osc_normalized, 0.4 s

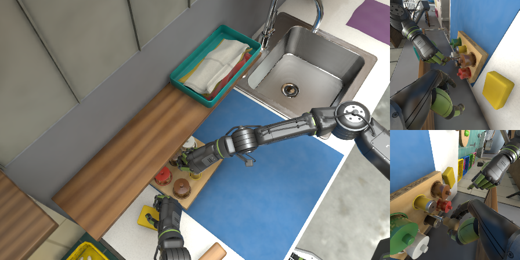R 693 -11 136, 81 -4 -58, -4 99 -13, 22, tips 15 28 124, 23 65 125, 6 65 125, -10 43 56, -22 41 51. L 659 177 136, 79 10 -61, -13 99 0, 29, tips 15 -16 124, 15 -78 126, 6 -44 74, -10 -40 66, -22 -39 60. Base. Camera 427 283 1038, 29 -38 -88, -79 -61 0

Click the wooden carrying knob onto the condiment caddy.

[-0.004, 0.003, -0.016, 0.000, 0.000, 0.000, 0.86, 0.000, 0.000, 0.000, 0.000, 0.000, 0.000, 0.000, 0.000, 0.000, 0.000, 0.000, 0.000, 0.000, 0.000, 0.000, 0.000, 0.000, 0.000, 0.000, 0.000, 0.000, 0.39, 0.000, 0.000, 0.000, 0.000, 0.000, 0.000, 0.000, 0.000, 0.000, 0.000, 0.000, 0.000, 0.000, 0.000, 0.000, 0.000, 0.000, 0.000]
